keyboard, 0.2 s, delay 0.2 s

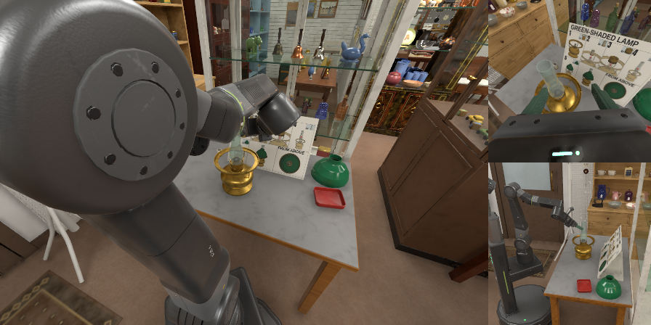R 40 319 575, -19 62 76, 97 0 24, 85. Camera 643, 0 62 78, 100 0 0

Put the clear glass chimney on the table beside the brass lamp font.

> a15 r2 q1
